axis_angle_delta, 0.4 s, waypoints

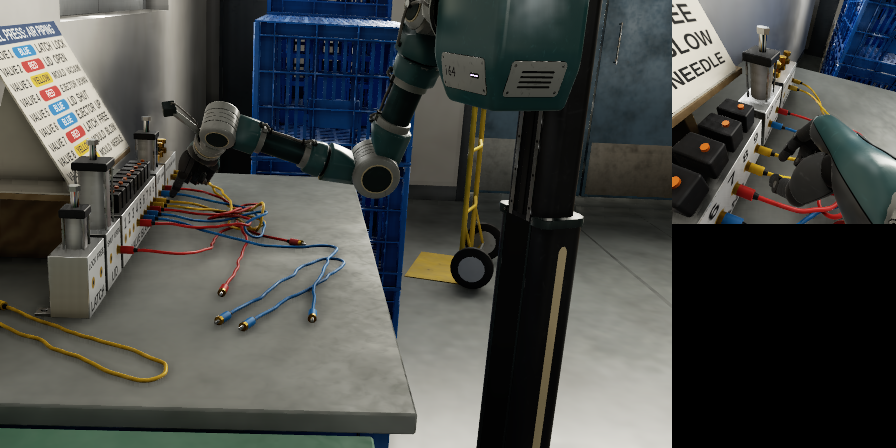R 483 -476 87, 43 -21 -88, -35 -94 6, 9, tips 15 30 124, 15 64 125, 7 44 74, -10 40 66, -21 39 59. Base. Camera 776 1119 492, -37 -89 -28, -93 37 5

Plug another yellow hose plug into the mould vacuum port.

position: -2.5 0.9 2.0; rotation: 0.46 0.89 0.01 0.2; thumb: 0.0 0.1 0.0; index: 0.0 0.1 0.0; middle: 0.0 0.0 0.0; ring: 0.0 0.0 -0.1; little: 0.1 -0.1 -0.1
base: 0.0 0.0 0.0
